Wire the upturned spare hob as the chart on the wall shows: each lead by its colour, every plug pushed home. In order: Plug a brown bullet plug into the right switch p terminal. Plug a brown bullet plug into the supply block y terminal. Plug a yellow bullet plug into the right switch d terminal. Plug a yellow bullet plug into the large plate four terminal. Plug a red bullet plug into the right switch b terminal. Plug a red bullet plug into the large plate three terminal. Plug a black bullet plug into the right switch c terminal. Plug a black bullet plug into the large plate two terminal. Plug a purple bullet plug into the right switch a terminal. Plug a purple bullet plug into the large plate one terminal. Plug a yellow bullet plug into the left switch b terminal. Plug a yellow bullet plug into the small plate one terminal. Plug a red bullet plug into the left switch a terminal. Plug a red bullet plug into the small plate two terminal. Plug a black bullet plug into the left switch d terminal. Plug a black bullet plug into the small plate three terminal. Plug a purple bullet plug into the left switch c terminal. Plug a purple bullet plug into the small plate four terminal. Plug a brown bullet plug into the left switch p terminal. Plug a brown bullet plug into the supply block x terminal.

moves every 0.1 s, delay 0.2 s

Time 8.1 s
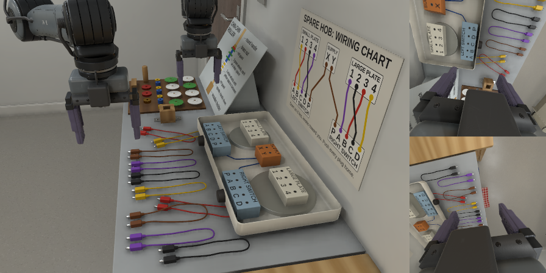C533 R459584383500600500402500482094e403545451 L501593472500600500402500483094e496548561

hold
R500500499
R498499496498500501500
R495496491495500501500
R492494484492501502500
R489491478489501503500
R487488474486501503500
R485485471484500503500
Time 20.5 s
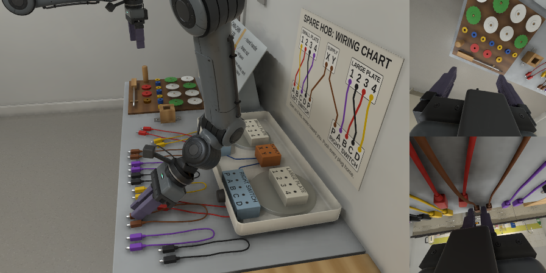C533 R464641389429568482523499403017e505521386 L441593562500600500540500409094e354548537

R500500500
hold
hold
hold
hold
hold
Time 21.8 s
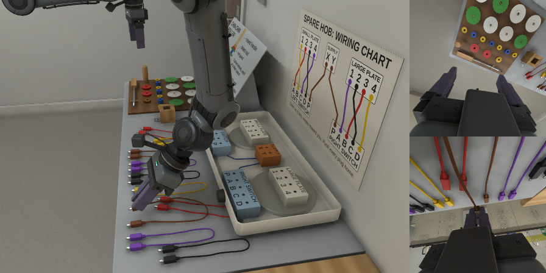C533 R466633389444581486524499403011e502509375 L441593562500600500540500409094e355548537

R523484511506501476500
R528489513506500475500
R531494515506500475500
R531497515506500476500
R532498514506500475500
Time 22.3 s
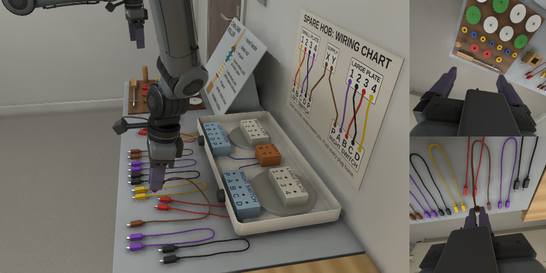C533 R478623395487599496522500402011e489489360 L441593562500600500540500409094e355548537

R532497514506500475500
R532497515506500475500
R531497515506500475500
R531497514505500474500
R531497514505500475500
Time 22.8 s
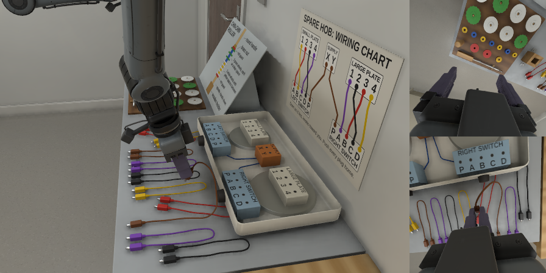C533 R496621403532594507521500402011e487489358 L441593562500600500540500409094e355548537

R531498515504500478500
R532500516503500481500
R531504516502500489500
R528507514
R524508509
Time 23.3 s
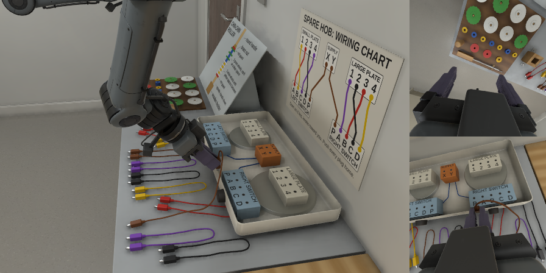C533 R513620411566574513520500402011e489506364 L441593562500600500540500409094e354548537

R516508505e507503506
R508504502
R503501501
hold
hold
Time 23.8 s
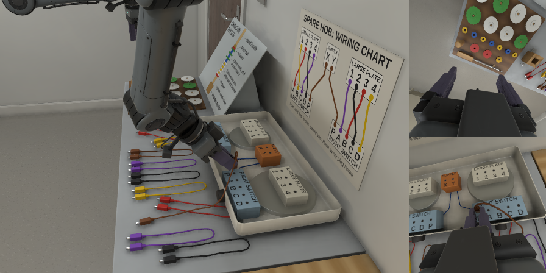C533 R523623414567573514520500402011e492508367 L441593562500600500540500409094e354548537

hold
hold
hold
R500501500
R499503500
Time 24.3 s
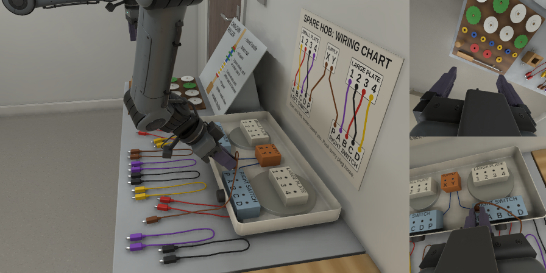C533 R523623414567573514520500402011e492508367 L441593562500600500540500409094e354548537

R499505501
R500506501500500499500
R500505500
R500505500
R500505500
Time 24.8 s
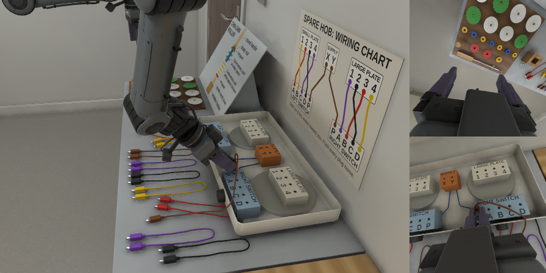C533 R523625415567573514521499402011e493510368 L441593562500600500540500409094e354548537

R500506500
R500507500
R500508500
R500509500
R500508500
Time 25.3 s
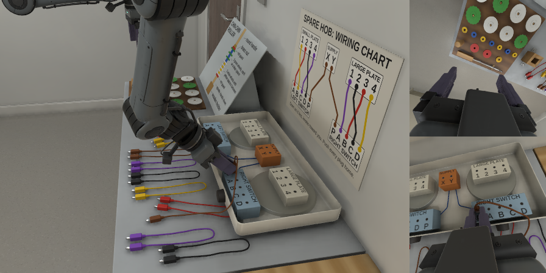C533 R523627415568572514520500402011e492512369 L441593562500600500540500409094e354548537

hold
hold
R499503500
R500501500499500502510
R500501500500500501506
hold
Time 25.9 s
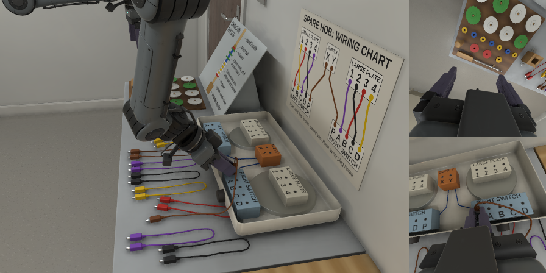C533 R523628415568572514520500402011e492513370 L441593562500600500540500409094e355548537

hold
hold
R500500500
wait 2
R494491499
R487483497499500502500
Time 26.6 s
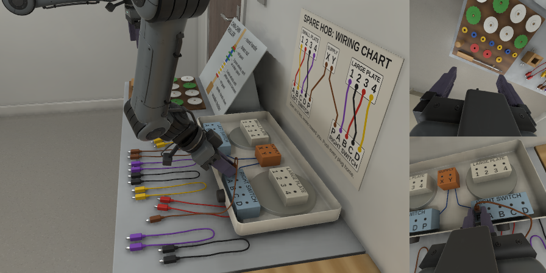C533 R523628415567573514520500402017e492513370 L441593562500600500540500409094e355548537

R479483492497499512500
R475484489496499522500
R474486486495500526500
R473490485495500527500
R473493482495500527500
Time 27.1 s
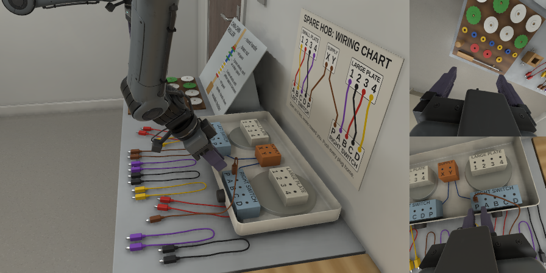C533 R514621412554584511521500402017e491499362 L441593562500600500540500409094e355548537

R472495478494500528500
R471496477494500529500
R471497475494500530500
R470501474493500531500
R471507475493500532500
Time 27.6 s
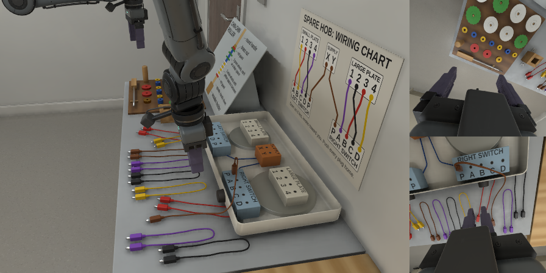C533 R499617402506600502521501402017e487484358 L441593562500600500540500409094e355548537

R474513479493500532500
R479519484493500532500e536542534
R485524490493500530500e537550544
R493525495494500526500e531553551
R495523499495500519500
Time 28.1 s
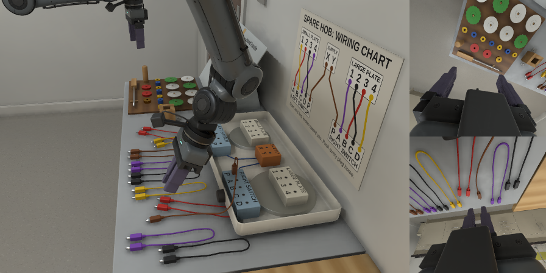C533 R484622389450586490521501402017e499497367 L441593562500600500540500409094e354548537

R499520501497500509500
R500514500
hold
hold
R501501500
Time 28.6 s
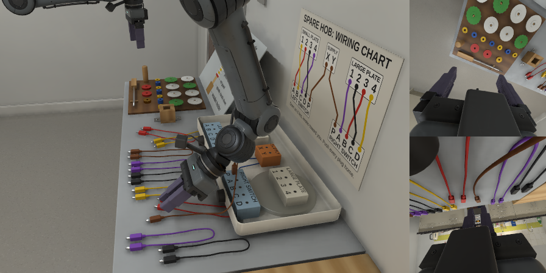C533 R482633388428567485520500402017e508518387 L441593562500600500540500409094e354548537

hold
hold
R495505499500496500500
R490510497500493499500
R488513498500494499500
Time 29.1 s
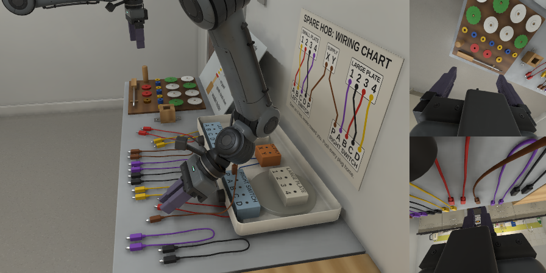C533 R482634388428568485521500402017e508518387 L441593562500600500540500409094e354548537

R490512497500497500500
R494510498500499500500
R496508499
hold
R500501500
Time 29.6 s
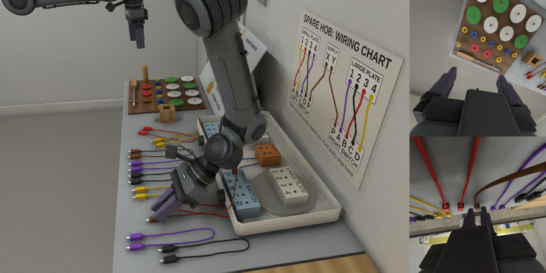C533 R477640386430568479529500404017e506522389 L441593562500600500540500409094e354548537

R501500500500500500483
hold
hold
hold
hold
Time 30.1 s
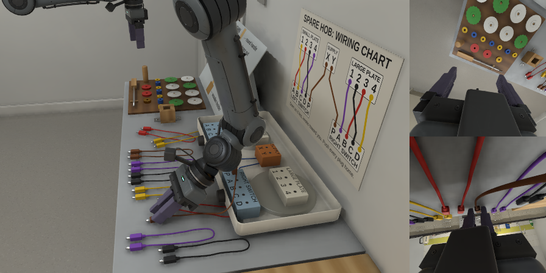C533 R476641387430568479529500404016e506523390 L441593562500600500540500409094e355548537

hold
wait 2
R500489501
R499476502
R500464503500500499500
R499457505501500498500
